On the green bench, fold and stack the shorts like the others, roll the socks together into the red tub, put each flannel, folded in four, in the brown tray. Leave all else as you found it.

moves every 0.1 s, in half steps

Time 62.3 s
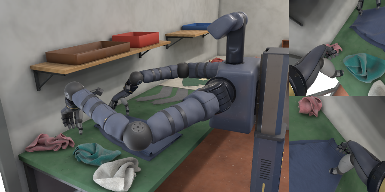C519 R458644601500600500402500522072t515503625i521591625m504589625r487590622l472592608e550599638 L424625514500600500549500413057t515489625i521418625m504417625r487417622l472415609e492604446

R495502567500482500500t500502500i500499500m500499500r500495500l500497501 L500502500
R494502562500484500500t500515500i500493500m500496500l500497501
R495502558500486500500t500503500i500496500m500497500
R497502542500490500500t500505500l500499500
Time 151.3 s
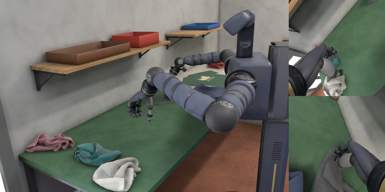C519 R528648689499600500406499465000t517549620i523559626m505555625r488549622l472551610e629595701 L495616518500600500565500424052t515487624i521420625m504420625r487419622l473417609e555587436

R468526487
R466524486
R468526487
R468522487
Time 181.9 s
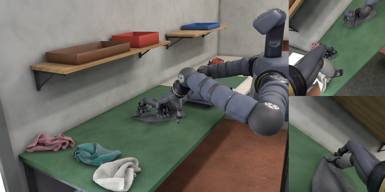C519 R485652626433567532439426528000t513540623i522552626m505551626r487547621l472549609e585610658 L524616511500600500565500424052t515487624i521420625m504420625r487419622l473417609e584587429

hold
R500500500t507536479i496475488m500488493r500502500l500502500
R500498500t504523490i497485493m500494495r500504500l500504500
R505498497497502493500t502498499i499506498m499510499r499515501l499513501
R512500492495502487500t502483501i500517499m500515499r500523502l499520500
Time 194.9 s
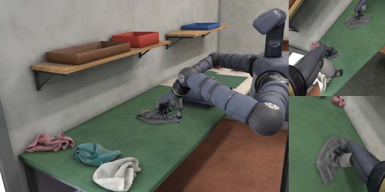C519 R526656619498600500401498485000t517550620i523561626m503554624r487550622l472552609e606595681 L524616511500600500565500424052t515487624i521420625m504420625r487419622l473417609e584587429

hold
hold
hold
R500498500t504529481i497473488m502491495r500501500l500501500
R500494498t502518490i497480492m502495497r500503500l500503500e502484502
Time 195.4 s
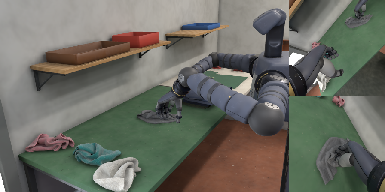C519 R526655619498600500401498485000t517550620i522561626m503554624r487550622l472552609e606594681 L524616511500600500565500424052t515487624i521420625m504420625r487419622l473417609e584587429

R506486499t499491501i498498498m501508500r500512500l500513501
R514478503500498500500t498486504i499498499m501505501r500508500l500507500
R525466508500488498500t498474504i500507499m501514501r500515500l500513500
R536458514501478496500t498481504i501504500m500506501r500504500l501504499
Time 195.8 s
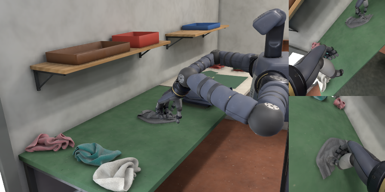C519 R530649620499600500402499479016t515532624i521563625m504563625r487563622l472564609e609591683 L524616511500600500565500424052t515487624i521420625m504420625r487419622l473417609e584587429

R550456525501470496500t499485501i500510500m500510500r500510500l500509500
R560458534500468498500t500498500i500502500m500502500r500502500l500503500
R563464541498466500500t500493499i500509500m500509500r500510500l500511500
R556476541498468500500t500486500i500515500m500515500r500516500l500515500
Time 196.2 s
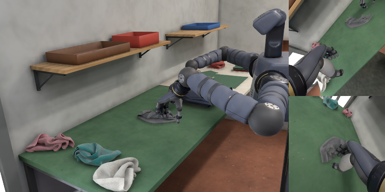C519 R542640628500600500410500457034t515522624i521571625m504571625r487571622l472573609e623587689 L524616511500600500565500424052t515487624i521420625m504420625r487419622l473417609e584587429

R533488526500480500500t500479500i500522500m500522500r501517500l499522499
R510498508r500515500l500516499
Rr500510499
hold
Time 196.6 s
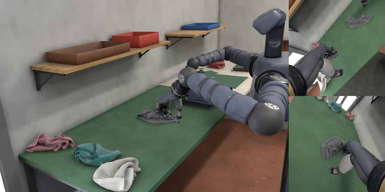C519 R545639630500600500412500452072t515504625i521590625m504591625r487590622l472592608e629587691 L524616511500600500565500424052t515487624i521420625m504420625r487419622l473417609e584587429

Rm500500499
R493504494500492500500m500499500
R486506489498484500500t500501500i500499500r500499500
R481510485498478500500
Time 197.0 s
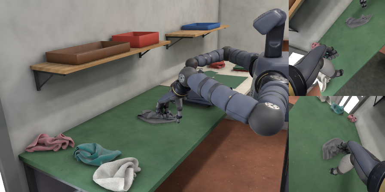C519 R543640629500600499416500445071t515503624i521590625m504590625r487591621l472592608e627588691 L524616511500600500565500424052t515487624i521420625m504420625r487419622l473417609e584587429

R479514485500476500500l500499500e473496492
R477518483500474502500
R477524483498472502500r500499500
R479530483498470502500t500505500i500497500m500498500
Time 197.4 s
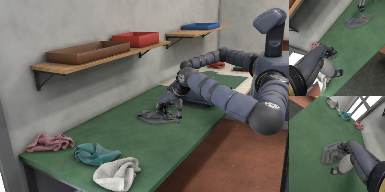C519 R539644625500600499429499430071t515504624i521590625m504590625r487590621l472591608e621589688 L524616511500600500565500424052t515487624i521420625m504420625r487419622l473417609e585586429

R479532485498472502500t501500500i500499500m500499500
R481532485500476502500t500505500i500497500m500498500
R485532486500482502500t500499500i500501500m500499500l501498501
R488534489500490500500m500500499
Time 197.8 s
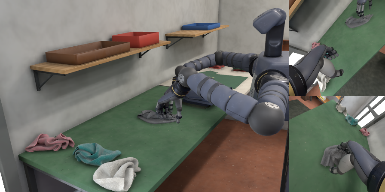C519 R535650622499600498441497419066t515507625i521588625m504588625r487590621l472591609e615593686 L524616511500600500565500424052t515487624i521420625m504420625r487419622l473417609e585586429

R490534492m500501500
R493522494m500501500l500501500
Rt500499500
hold
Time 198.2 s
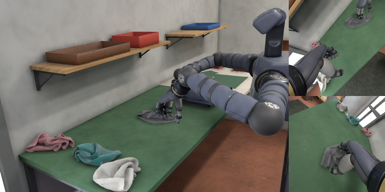C519 R534654621499600498442498419068t515505625i521589625m504589625r487590621l473591609e613595685 L524616511500600500565500424052t515487624i521420625m504420625r487419622l473417609e585586429

hold
R500510500
R500522500
R500528498
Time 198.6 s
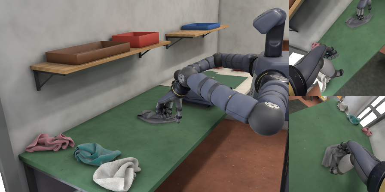C519 R534655622499600498442498419068t515505625i521589625m504589625r487590621l473591609e613596685 L524616511500600500565500424052t515487624i521420625m504420625r487419622l473417609e585586429

R500524498
R498518500
R500514500
R500508500500500500500
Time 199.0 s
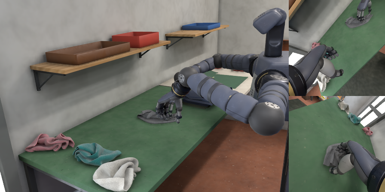C519 R534659621499600498442497419068t515505625i521589625m504589625r487590621l473591609e612598684 L524616511500600500565500424052t515487624i521420625m504420625r487419622l473417609e585586429

hold
R500508500
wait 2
R500508500m500500501
hold
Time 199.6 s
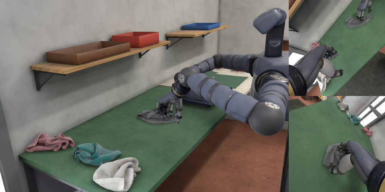C519 R534659621498600497442497419068t515505625i521589625m504589625r487590621l473591609e613598684 L524616511500600500565500424052t515487624i521420625m504420625r487419622l473417609e585586429

R500510500
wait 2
Rt500503500i500498500m500499500r500493500l500494500
Rt501514500i500492500m500496500
Rt500505500i500497500m500498500l500496500
Rt501516499i500491500m500494500r500496500l500498500
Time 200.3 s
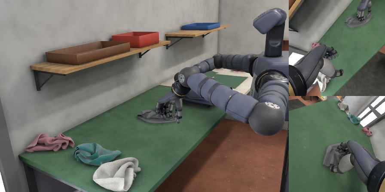C519 R534659621498600497442496419057t515514625i521585625m504586625r487584621l473585609e613598684 L524616511500600500565500424052t515487624i521420625m504420625r487419622l473417609e585586429

Rt500501499i500498500m500499500
Rt500513498i500491500m500495500r500496500l500496500
Rt501521495i500485498m500492499r500495500l500495500
R502510502t501518497i500487499m500493500r500495500
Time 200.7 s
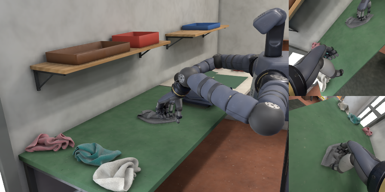C519 R534659621498600497442497419038t516526623i521577625m504581624r487580621l473581609e613598684 L524616511500600500565500424052t515487624i521420625m504420625r487419622l473417609e585586429

Rt501518496i500486498m500491500r500493500l500494500
R500510500t500505499i500493499m500494500r500492500l500493500
Rt499498501i500496499r500492500l500492500
Rt499493503i500499501m500497501r500493500l500493500
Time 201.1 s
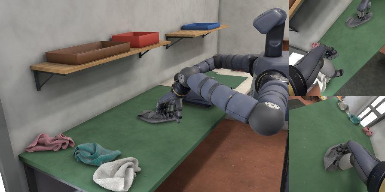C519 R534659621498600497442497419015t516539620i521567624m504572623r487571621l473573609e612598684 L524616511500600500565500424052t515487624i521420625m504420625r487419622l473417609e585586429

Rt499493503i500500501m500499501r500497500l500497500
Rt500491502i500503501m500501501r500501500l500502500
Rt500487502i500507501m500503501r500505500l500506500
R502510502t500487502i500507501r500506500l500507500
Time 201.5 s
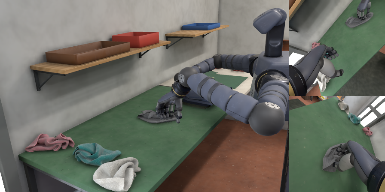C519 R534659621498600497442497419026t516529623i521568625m504572624r487571621l473572609e612598684 L524616511500600500565500424052t515487624i521420625m504420625r487419622l473417609e585586429

Ri500507501m500503502r500505500
Ri500506500m500503501r500504500
Rt500498500i500505500m500503502r500501500
hold
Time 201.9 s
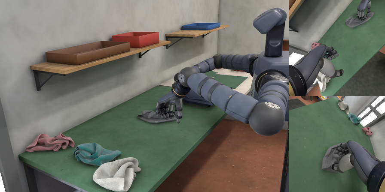C519 R534659621498600497442497419039t515520625i521575625m504573624r487576621l473577609e613598684 L524616511500600500565500424052t515487624i521420625m504420625r487419622l473417609e585586429

Rt500506499i500499500m500502501r500494500l500495500
Rt501514497i500493499m500499500
Rt502524494i500488498m500496499
Rt502526492i500486497m500495499l500498500
